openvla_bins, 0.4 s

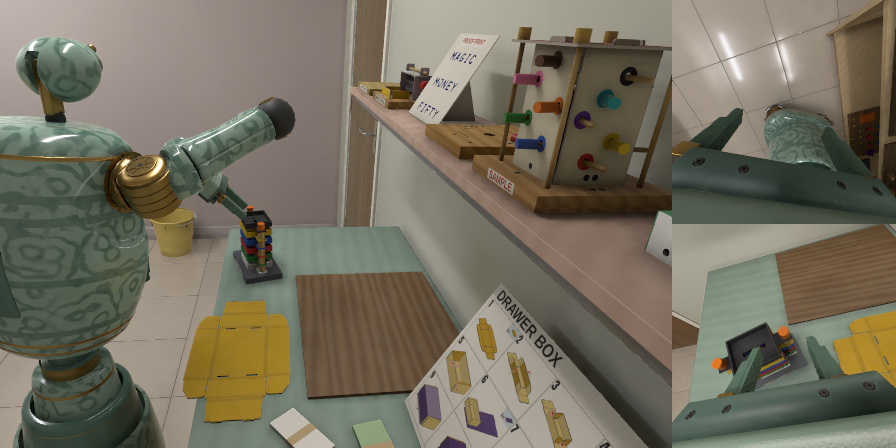R -255 -40 1249, 67 64 39, 14 40 -90, 62. L -656 158 1480, -4 92 39, 92 19 -34, 110. Base. Camera 1482, 4 -92 -40

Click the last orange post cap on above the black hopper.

83 113 114 127 129 127 231 128 128 128 128 128 128 255 128 128 128
